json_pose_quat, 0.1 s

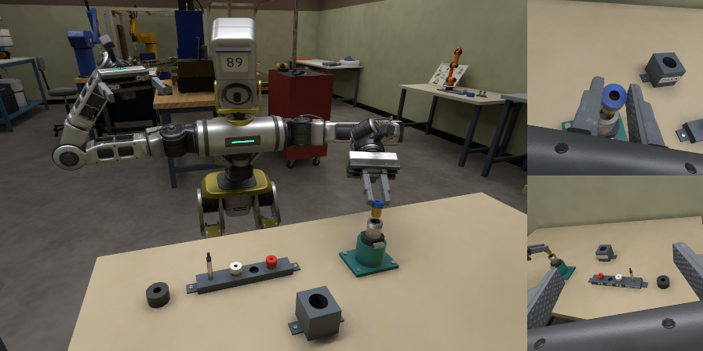R 283 -269 366, 88 41 -22, 42 -91 -3, 110. L 547 225 166, 85 -28 -44, -31 -95 0, 24. Base. Camera 1049 -140 484, -89 20 -42, 22 98 0
{"right": {"position": [0.283, -0.269, 0.366], "rotation": [0.145, -0.765, -0.158, -0.608], "gripper": 0.110}, "left": {"position": [0.547, 0.225, 0.166], "rotation": [0.085, 0.839, -0.133, 0.521], "gripper": 0.024}, "base": [0.000, 0.000, 0.000]}

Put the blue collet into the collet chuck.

{"left": {"position": [0.547, 0.226, 0.159], "rotation": [0.083, 0.839, -0.131, 0.521], "gripper": 0.000}}
